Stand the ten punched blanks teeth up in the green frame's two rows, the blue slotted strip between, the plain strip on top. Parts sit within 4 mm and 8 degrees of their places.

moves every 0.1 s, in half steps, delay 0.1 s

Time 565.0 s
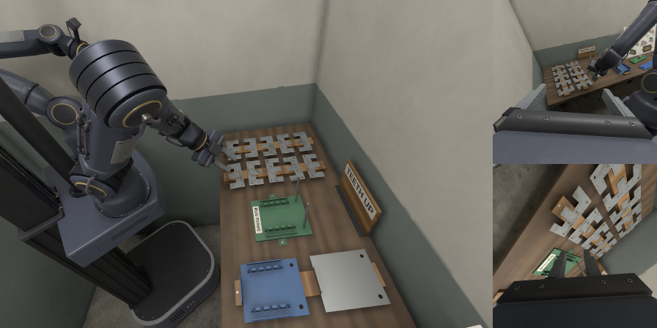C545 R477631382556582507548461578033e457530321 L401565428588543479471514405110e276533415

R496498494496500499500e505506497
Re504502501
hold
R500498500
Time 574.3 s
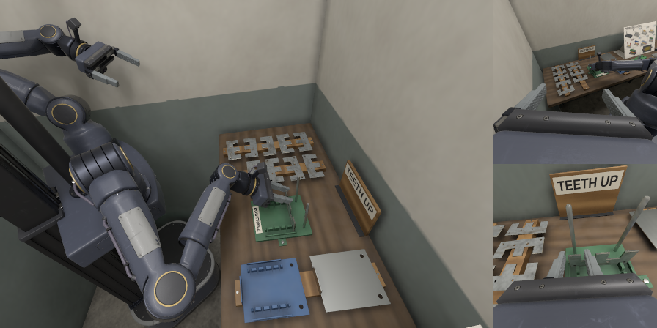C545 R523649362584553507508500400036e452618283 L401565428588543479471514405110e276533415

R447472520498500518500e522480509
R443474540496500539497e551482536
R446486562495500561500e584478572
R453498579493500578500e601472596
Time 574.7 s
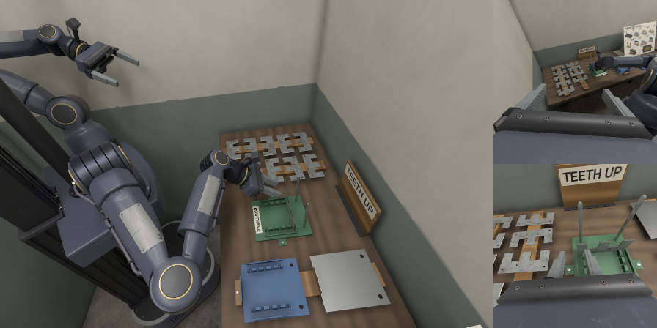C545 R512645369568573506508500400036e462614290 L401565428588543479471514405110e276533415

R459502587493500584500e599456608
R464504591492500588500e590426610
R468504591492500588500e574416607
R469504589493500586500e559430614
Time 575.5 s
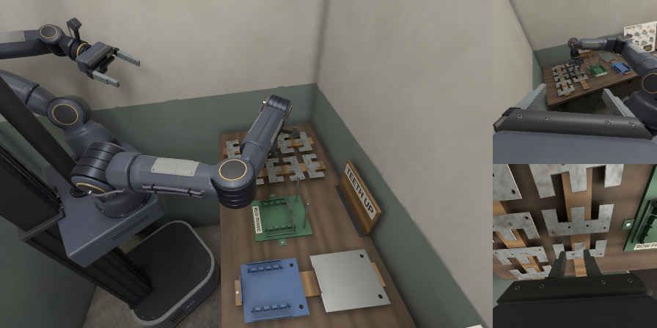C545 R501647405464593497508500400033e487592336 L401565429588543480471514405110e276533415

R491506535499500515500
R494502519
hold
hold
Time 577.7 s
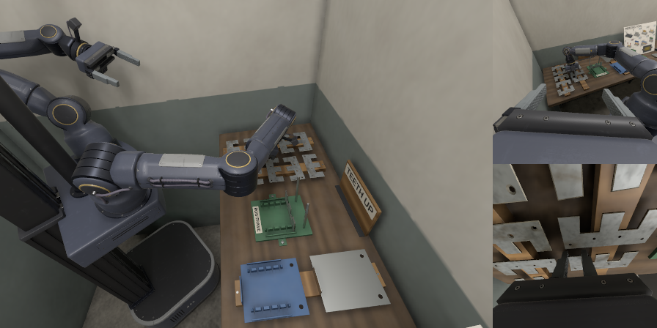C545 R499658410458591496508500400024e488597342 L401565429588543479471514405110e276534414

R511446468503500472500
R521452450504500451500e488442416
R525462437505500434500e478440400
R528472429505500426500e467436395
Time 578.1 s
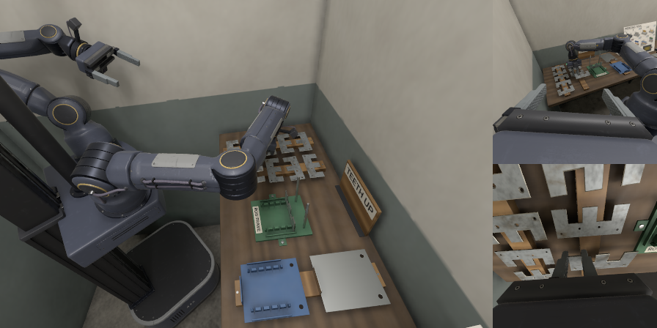C545 R502649402483599498508500400024e485586326 L401565428588543479471514405110e276533415

R528478427506500424500e460442398
R529482425506500424500e455452407
R529484425505500426500e454464417
R529488425503500425500e457486425
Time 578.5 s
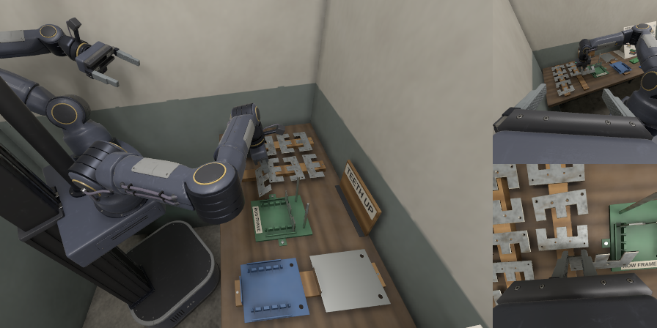C545 R509644387537593503508500400024e476575307 L401565428588543479471514405110e276533415

R527490431505498428500
R526492433505498428500
R528494435505500432500
R526494441505500445500
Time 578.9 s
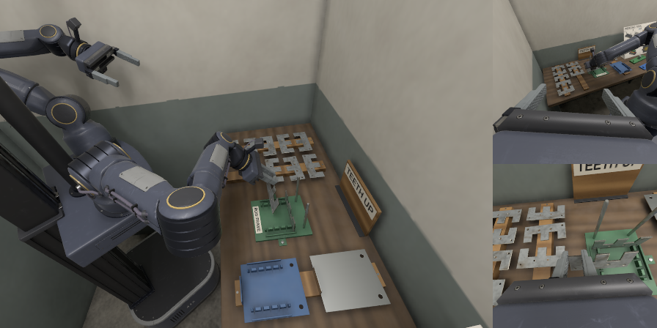C545 R514643372577563507509500400024e469580294 L401565428588543479471514405110e276533415

R523496449504500461500
R517498461501500477500
R512502477
R507502492
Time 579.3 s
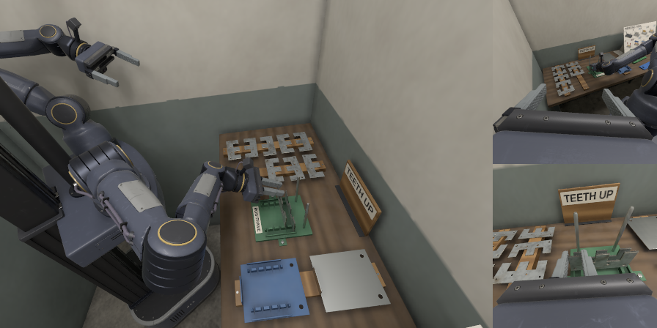C545 R519643363590543508509501400024e463586287 L401565428588543479471514405110e276533415

R503500497499500497500
hold
hold
hold
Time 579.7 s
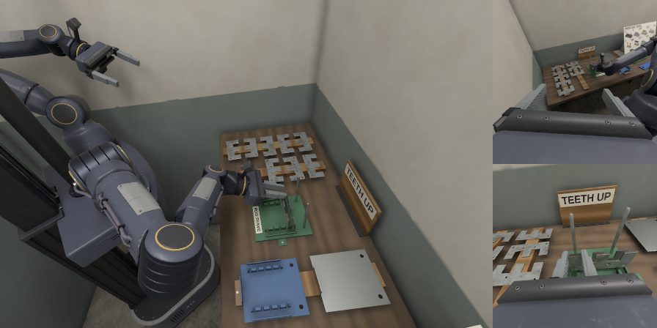C545 R520644362590542508509500400024e463586286 L401565428588543479471514405110e276533415

hold
hold
R499498502
hold
hold
R497498501
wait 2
R498504499
R498510499
R498516499
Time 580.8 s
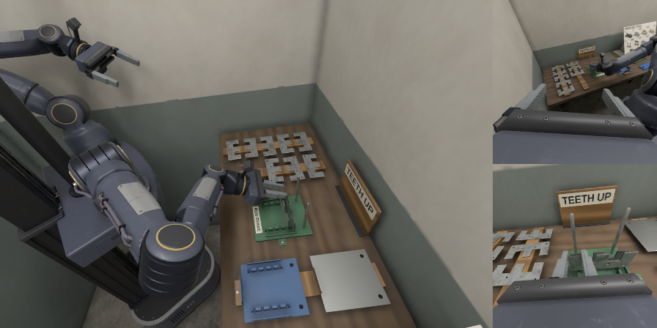C545 R520644362590542508509500400024e463587287 L401565428588543479471514405110e276533415

R499518502
R499518502
R498512499
R498506499
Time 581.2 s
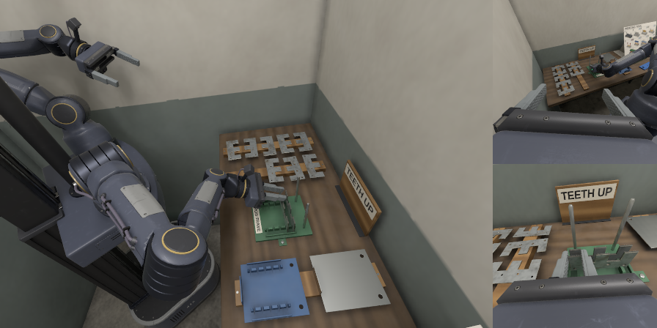C545 R520648362590542508509500400024e463591287 L401565428588543479471514405110e276533415

hold
hold
R497500501500500500512
hold
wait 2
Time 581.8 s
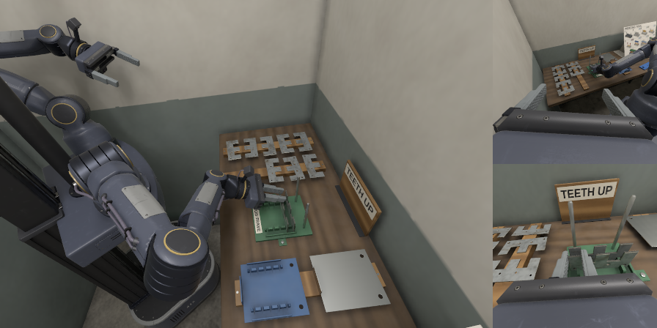C545 R520649362591542508509500400024e464591287 L401565428588543479471514405110e276533415

hold
R500498500
hold
R494492500
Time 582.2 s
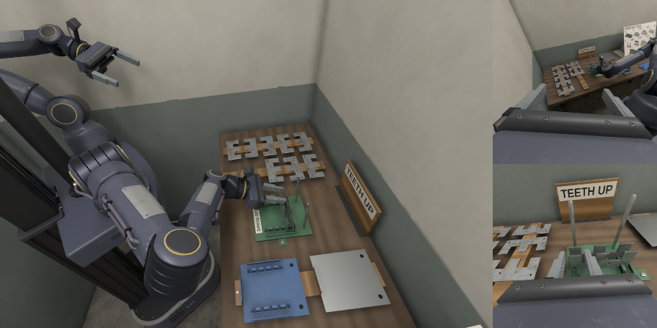C545 R520649362590542508509500400036e464591287 L401565428588543479471514405110e276533415

R485482499
R475470506501500504500
R467462517500500513500
R474468534497500528500
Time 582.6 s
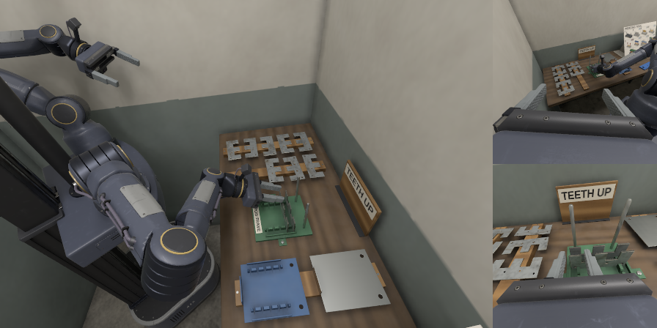C545 R516645363589544508509500400036e464586287 L401565428588543479471514405110e276533415

R485480552495500547500
R493490565495502559497e536440556
R498498569495502566500e538466559
R500504571495500572500e541482566
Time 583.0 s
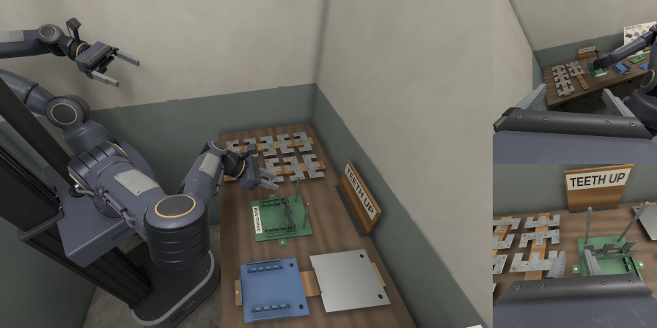C545 R513641373570571505508500400036e471574298 L401565428588543479471514405110e276533415

R504506577495500578500e550498579
R504510577495502578500e555526590
R504512577495502578500
R503512573494500576500
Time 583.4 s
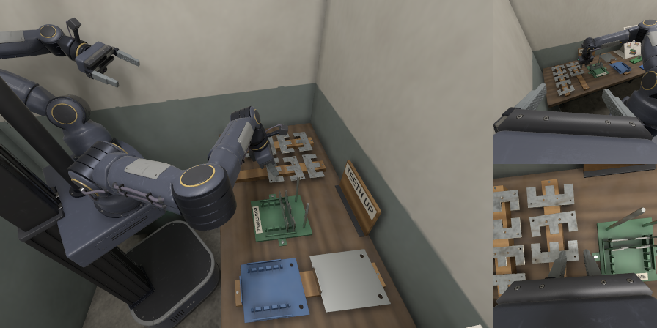C545 R515643389523597502507500400033e481577317 L401565428588543480471514405110e276533415

R505510563495500566500
R507510557495500559500
R510510554497502554500
R512512552497502541500
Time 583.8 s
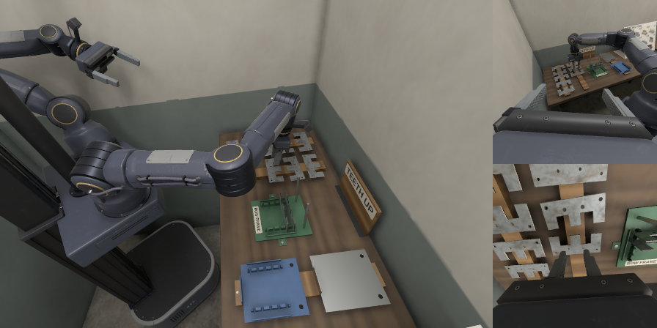C545 R516645402476597498508500400033e488587341 L401565428588543480471514405110e276533415

R510512545496502530500
R506512532497500516500
R504508518
R503504505
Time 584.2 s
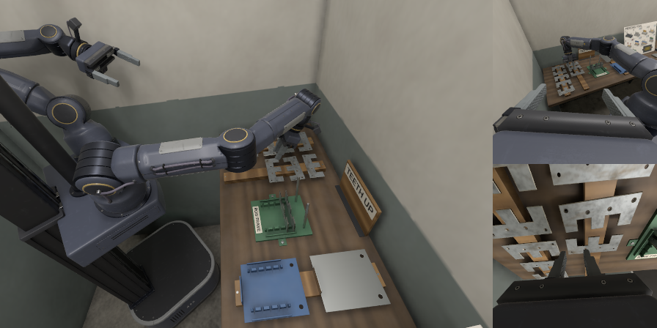C545 R518648411457590496508500400033e487591359 L401565429588543480471514405110e276533415

R502500501501502498500
R501500498
hold
hold
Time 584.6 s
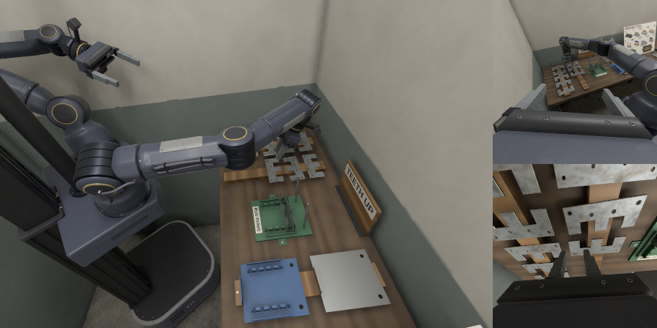C545 R518648411458591497507500400033e487591359 L401565429588543479471514405110e276533415

hold
hold
R499498497
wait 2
R498500499
R500508500
R501518498
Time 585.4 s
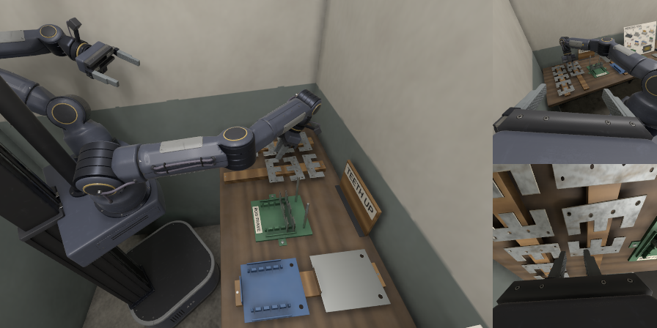C545 R518649411458591497507500400033e487592359 L401565429588543479471514405110e276533415

R500526500
R498528499
R496528499
R492526498
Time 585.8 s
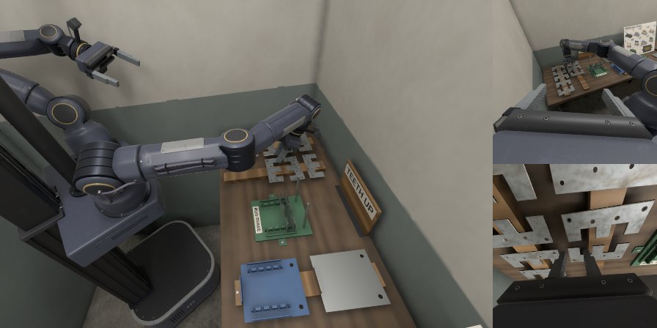C545 R519654411458591497507500400033e487595359 L401565429588543479471514405110e276533415

R492522499
R494516500500500500467
R496508501
hold
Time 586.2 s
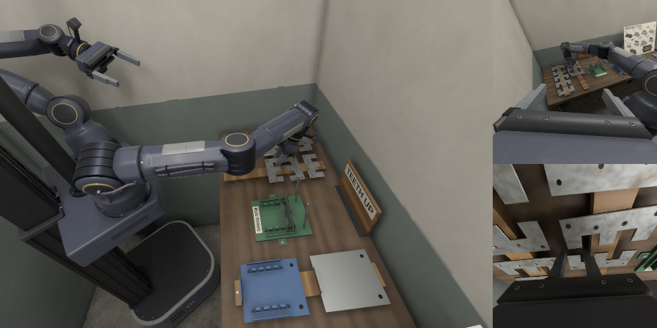C545 R518659411458591497507500400032e487597358 L401565429588543479471514405110e276533415

hold
R498496499
R498488499
R499474497501500498500
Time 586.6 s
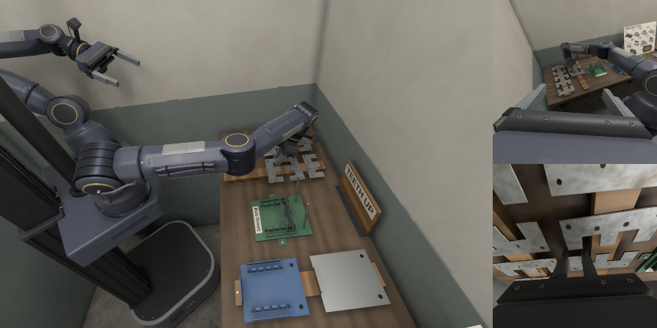C545 R517659411458591497507500400024e487596358 L401565429588543479471514405110e276533415

R497452489502500488500
R499436479502500473500e507456422
R497438465503500459500
R495452456504500449500
